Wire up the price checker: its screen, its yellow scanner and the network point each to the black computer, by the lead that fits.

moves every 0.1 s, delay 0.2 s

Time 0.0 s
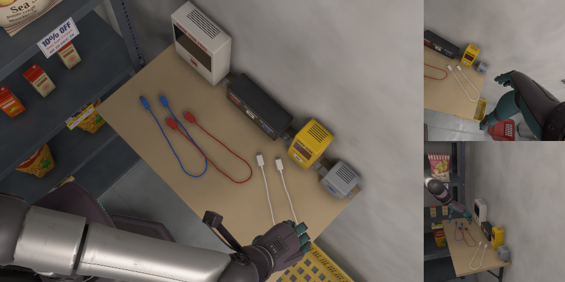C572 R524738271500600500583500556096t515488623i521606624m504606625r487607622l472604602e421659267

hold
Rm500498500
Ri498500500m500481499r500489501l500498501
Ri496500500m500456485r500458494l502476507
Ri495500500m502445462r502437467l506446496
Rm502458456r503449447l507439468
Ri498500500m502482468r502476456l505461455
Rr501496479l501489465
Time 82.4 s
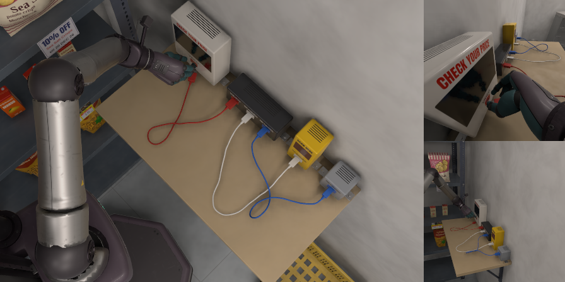C572 R476800408543576549577497437013t515527624i516566625m506543574r490540566l479539560e419698341

R491495484478465490500e489482485
R490496484479465488500e485485487
R490496484481466486500
R490497485483466485500
R492497486485466485500
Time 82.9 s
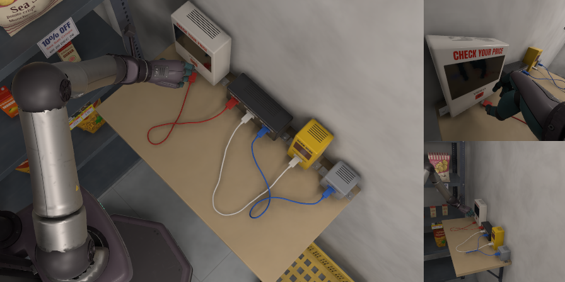C572 R471797401529587541596472491021t515521624i515572626m506543574r490540566l479539560e414688332

R495498488486466486500
R498498491486466488500
R500499494486466490500
R501499496486466490500
R502499496487466489500
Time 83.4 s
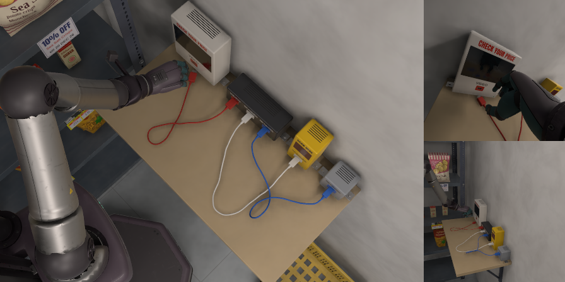C572 R469796396528589535582458539021t515521624i515572626m506543574r490540566l479539560e413684329

R502499495488465487500
R502499495489465486500
R502500495491465485500
R501500496493465484500
R502500495495465484500
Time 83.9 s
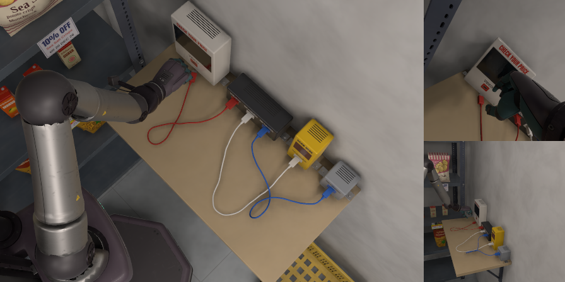C572 R470796395527591531545459579021t515521624i515572626m506543574r490540566l479539560e424681325

R501500494497465483500
R502501494499465483500
R502503494499465482500
R503505495498465482500
R504509496497465480500
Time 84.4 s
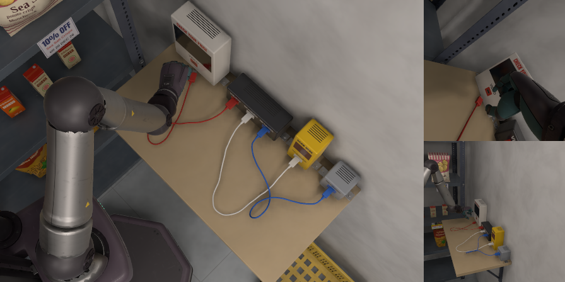C572 R471796393532586539491461592021t515521624i515572626m506543574r490540566l479539560e436681322

R504511496496465478500
R504513496497465477500e509515512
R505514496499465476500
R504515496501465477500
R504514496504467478500
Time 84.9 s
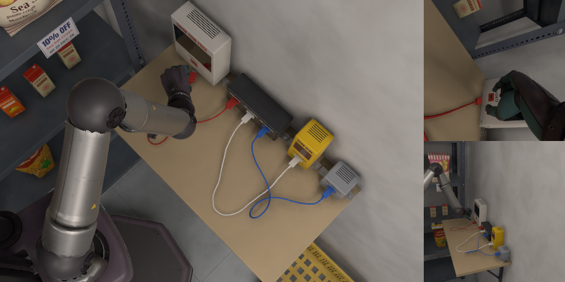C572 R473800393534578553438476575021t515521624i515572626m506543574r490540566l479539560e443685324

R504511495505472482500
R503508496505478487500
R503505497503486492500
hold
R500500499501497498500
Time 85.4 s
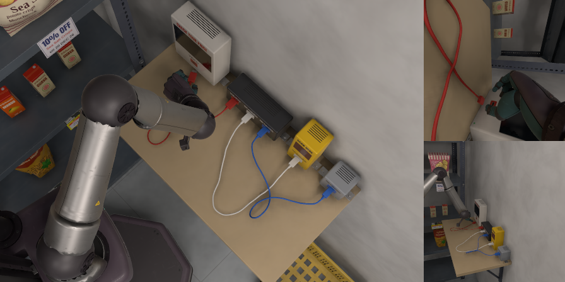C572 R474805392527565571407498537021t515521624i515572626m506543574r490540566l479539560e448693330

hold
hold
hold
R502506506500499500500t500502500i500498500
R505512514500497500500t500507499i500493499m500500499r500500499l500500499
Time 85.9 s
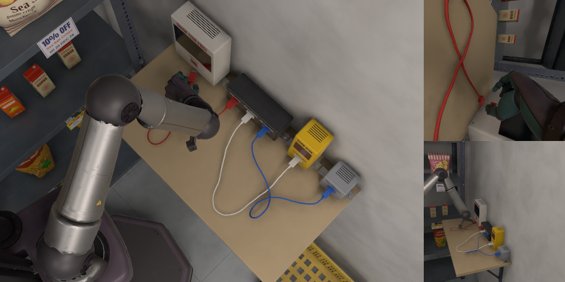C572 R475806392526564572406500533021t515521624i515572626m506543574r490540566l479539560e448694330

R507519520500496501500t500504499i500497499m500501500r501500500l501500500
R507521520t501508498i501492498m500500498r500500498l500500498
R506520515500498500500t500498501i500502501m500500501r500500501l500500501
R504516509
R502510504i499504501l500500501
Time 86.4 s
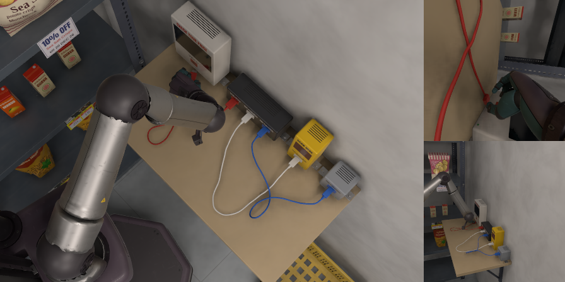C572 R477813400522564573404500529011t516528623i516566624m506543573r490540565l479539559e452702334

hold
Rt500499500
hold
Rt501499500i500501500
hold
Rt501505500i500495500
hold
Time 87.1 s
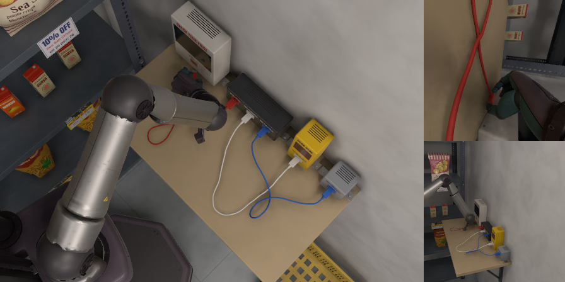C572 R478815401522564573404500529017t514524624i515570625m506543574r490540566l478539560e453705336

Rt501505500
Rt501505500i501494500
Rt501505500i501494500
Ri501493500
Rt501505500i501492500
Rt501504499i501493498r500500499
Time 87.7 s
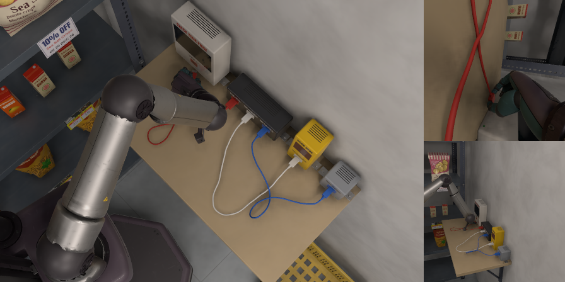C572 R477815401522564574404500529009t514530625i515565626m506543574r490540566l478539560e453705336

Rt501510497i502488496m500500497r500500497l501500498
Rt502516494i503482493
Rm500500497r500500497l501501497
Rt502517495i503482494m500500497r500500497
R499495498500501500500t502516495m500500497r500500497l501500497
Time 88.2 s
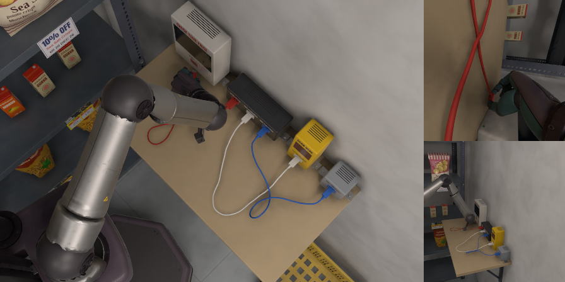C572 R477815401522564574404500529006t515532624i515563626m506544572r490540564l479539558e453705336

R497485497500503500500m500500497r500500497l500500498
R489476496500510500500t502514496i503485495m500500497r500500497l500500498
R478470493500519500500t501509498i502489497m500500497l500500498
R473475494500527500500t501508498i501491498m500500497r500501498l500501498e462462488
R477483499500531500500m500500497
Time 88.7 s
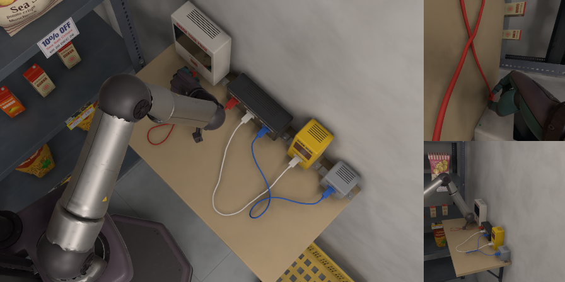C572 R477812401525564573406500533006t515532624i515563626m506544568r490540560l479540555e451701334

R486493505499529500500m500501498l500501499
R495500509499523500500r500501499l500501499
R499502508499516500500
Rr499501499
hold
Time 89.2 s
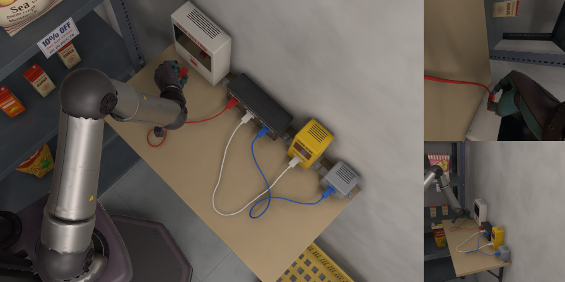C572 R470806401550565558425500566007t515531625i515563626m506545564r490541558l478541552e437690332

hold
hold
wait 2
R504500502501498500500t501510497i501490497
R508501505500497500500t501511497i502489496m500500499
R510501507r500501499l500500499
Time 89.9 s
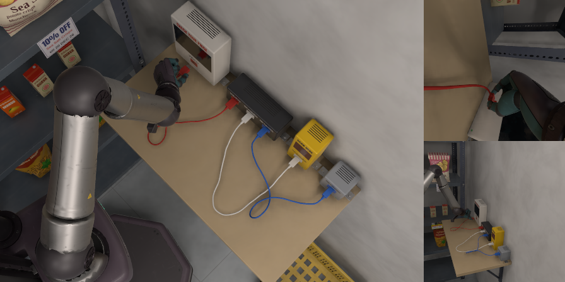C572 R470806402554565553430500571007t515531625i515563626m506545564r490542557l478541552e435690332

R508500507
R506500505m500500499
R506499504
R504499502
Rt501513497i501488497
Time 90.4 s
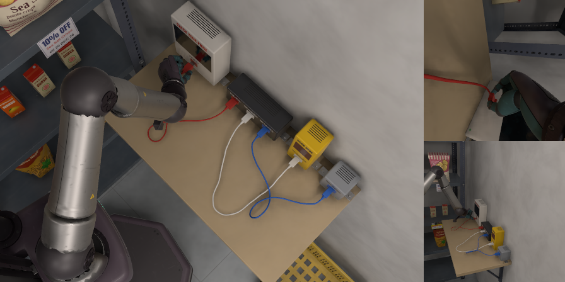C572 R473807405553565555428500569007t515531624i516562626m507545563r490543556l478542551e438692333

R502499501t502515496i502486496
Rt501517495i502484495
Rt502519494i503482494
Rt501521493i503480493
R502498501t501522492i503479492
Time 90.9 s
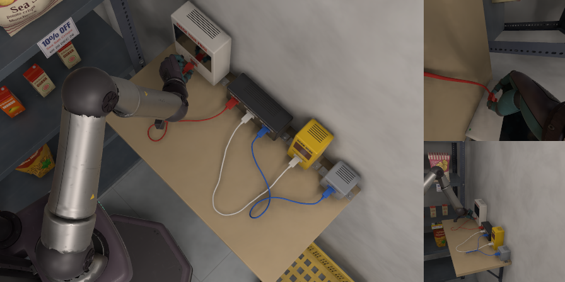C572 R474807406553565554428500569007t516532625i516562626m507545563r490543556l478542551e438693333

Rt501521493
R502498502501501500500t501520493i503480493
R502498503501502500500
hold
R502498503501502499500
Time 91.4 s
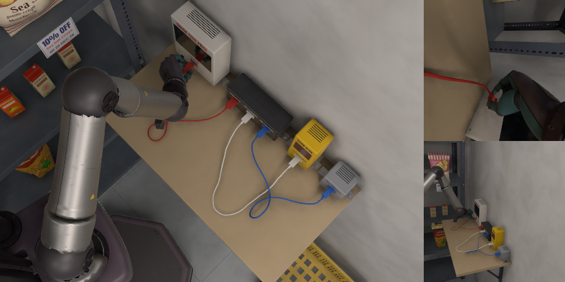C572 R474807406553565554428500570006t516532625i515562626m507545563r490543556l478542551e438693333

R502498502501502499500t500519493i503481493
R503498502
R503499502500501500500
hold
hold
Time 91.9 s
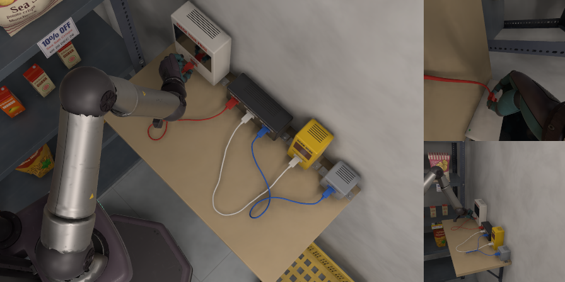C572 R474807406554565553430500571006t516532624i515562626m507545563r490543556l478542551e437693333

hold
R504498502t500522492i504478492
R505498503t501527489i505474489
R506498504t500528489i505473489
R506498504
Rt500527489
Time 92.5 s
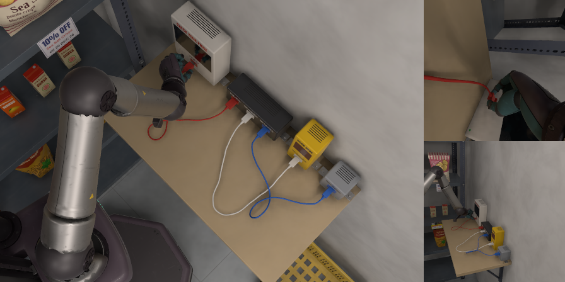C572 R474807407554565553430500571006t516532624i515562625m507545563r490543556l478542551e437693333

hold
hold
R506499503t499528489i505472488
Ri505471487
R507499504i505471487
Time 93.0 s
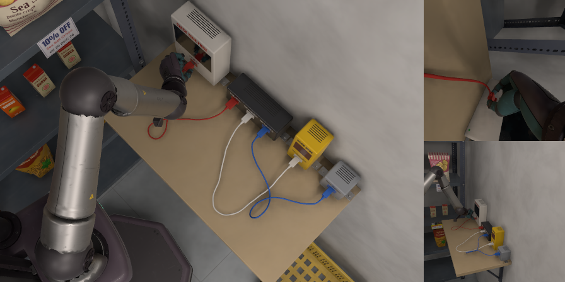C572 R474807407554565553430500571006t517533624i515562626m507545563r490543556l478542551e437693333

R507498504
R507498504
R508498505
hold
Rt501528489
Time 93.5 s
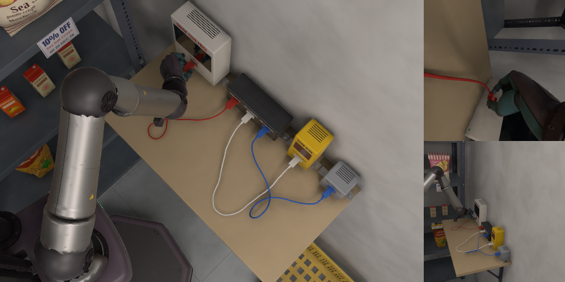C572 R474807407554566553430500571006t517533624i516562626m507545563r490543556l478542551e437693333

hold
hold
R507499504504501497500t501531487i505468485
R507499504507501494500t501531486
R508500503509501492500i505467484
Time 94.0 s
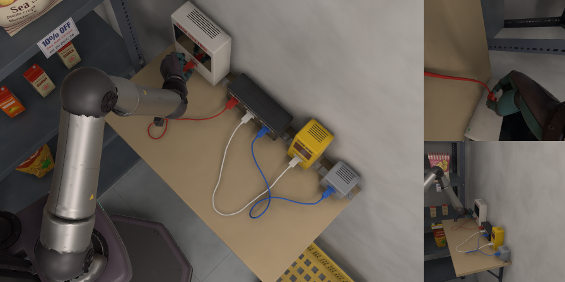C572 R475807407554566553430501571006t518533624i516562626m507545563r490543556l478542551e438693333

R509500503509501491500
R510500503510501491500
R510500504509501491500
R509499506507501493500
R508497508
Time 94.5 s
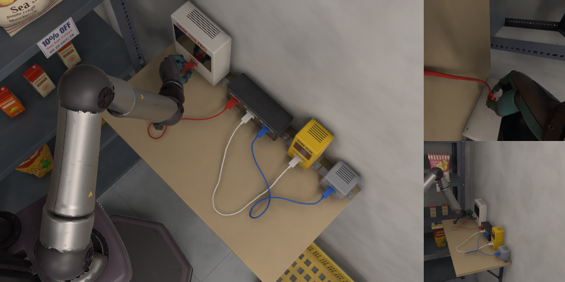C572 R475807407560555558430500572005t519533624i517562626m507545563r490543556l478542551e435696337

R509496508
R510496506
R510498506
R510500505
R510501505
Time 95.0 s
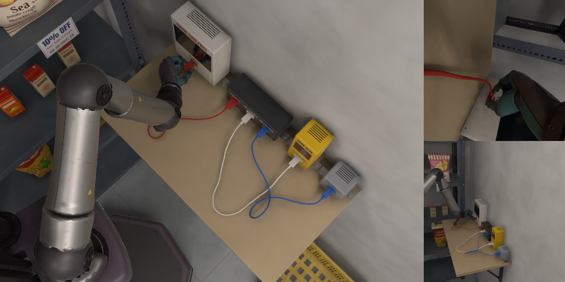C572 R475807407563549560430500572005t520533624i517562626m507545563r490543556l478542551e434698338

hold
R510498505
R510495505
hold
hold
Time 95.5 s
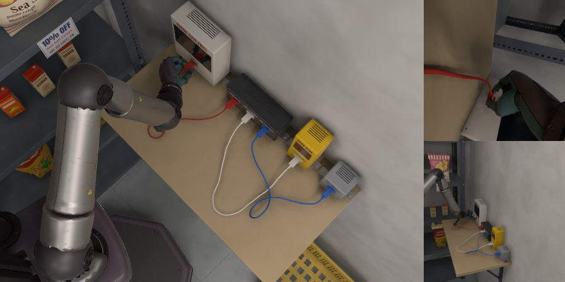C572 R475807408563549561430500572005t520533624i517562626m507545563r490543556l478542551e434698338

R509499505
R509501505
hold
hold
R509498505
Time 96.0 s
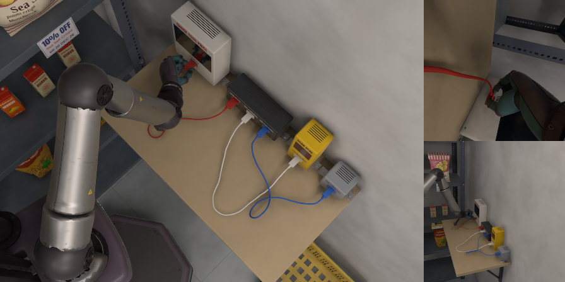C572 R475807408563549561430500572005t520533624i517562626m507545563r490543556l478542551e434698339

R509497504
hold
hold
hold
R510497505t500533485i506465482
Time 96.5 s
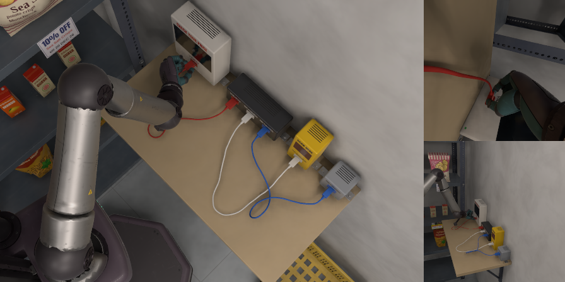C572 R475807408563549561430500572005t520533624i517562626m507545563r490543556l478542551e434698338

R511496505502500499500t500534484i506464481
hold
R512496506502499499500
R512499506
R512501505
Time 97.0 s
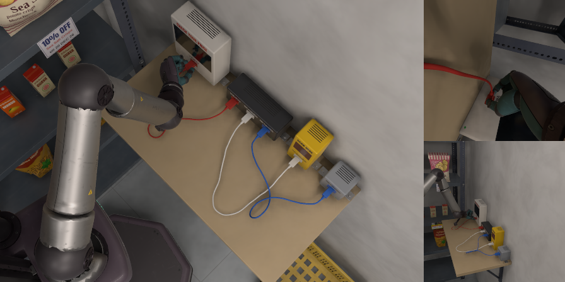C572 R476806408562548561430500571005t520533624i516562626m507545563r490543556l478542551e435698338

R512501505
hold
R511498506
R511497506
hold
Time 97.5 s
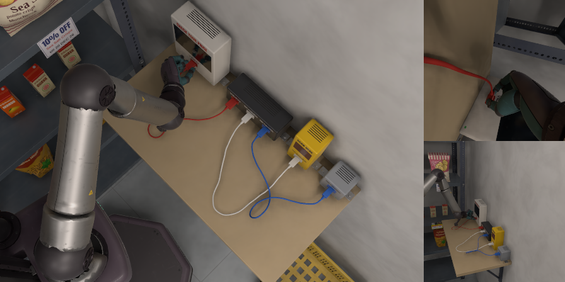C572 R476807408562548562429500570005t519534624i516562626m507545563r490543556l478542551e435699338

R511497505
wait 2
R508497503t499518494i503480493
R506497502t499500500i500499500
R505498501t500498500i500502500
R504498500t500496500i500503500
R500499498500500500500t499489500i500508499m500500502r500499502l500499501
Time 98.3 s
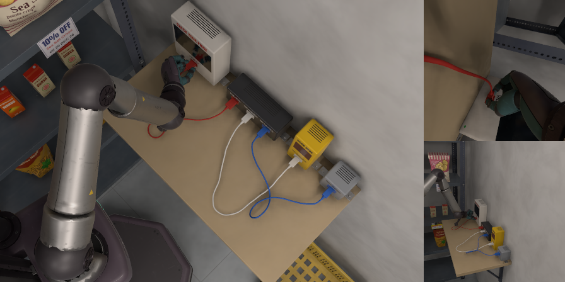C572 R477806408562548562429500571007t520533624i516565626m507545563r490543556l478542551e435698338

R500498497t497479501i500520499m500499507r500499504l501497503
R498490497t496482500i499521498m500498508l501498505
R495481494i500511499m500499507r500499506l501499503
R492470485t498496500i500501500m500500505r500499505l500500502
R489464474i500497501r500499505l500500502
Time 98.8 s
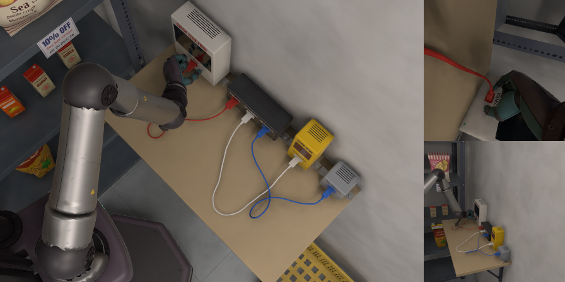C572 R478805408562548562429500571036t517513624i515585625m507543570r490542560l478539555e435696337

R487461462m500500502r500500502
R486460453t499500500r500500502l501500502
R486463450i500499500l501500502
R487466453
R489473462l500500502
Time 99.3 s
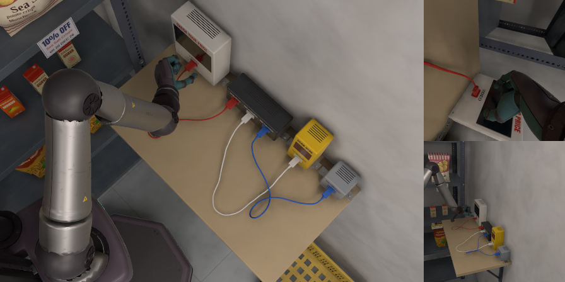C572 R472790395562548562429500571037t515511625i515583625m507543574r490541566l478539558e430680323

R492480472
R495489483
hold
hold
R500499498
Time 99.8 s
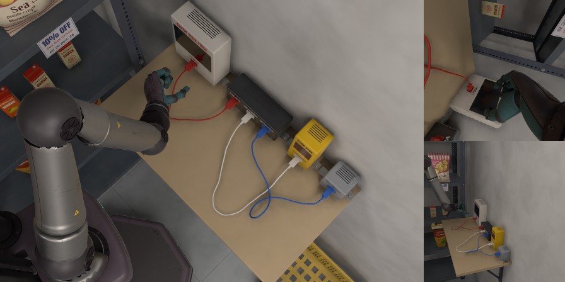C572 R469781383562547562429500571037t515511624i515583625m507543574r490541566l478539560e428673313

hold
hold
hold
hold
hold
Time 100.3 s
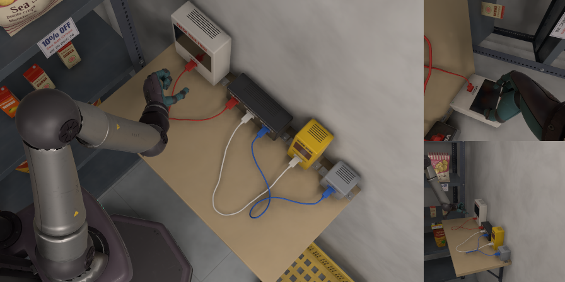C572 R469781382562548562429500571037t515511624i515583625m507543574r490541566l478539560e428672313

hold
hold
hold
hold
hold
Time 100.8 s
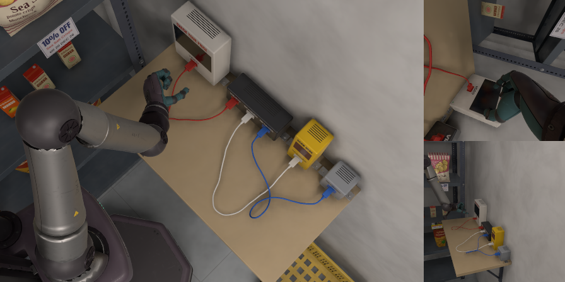C572 R469781382562548562429500571037t515511624i515583625m507543574r490541566l478539560e428672313

done
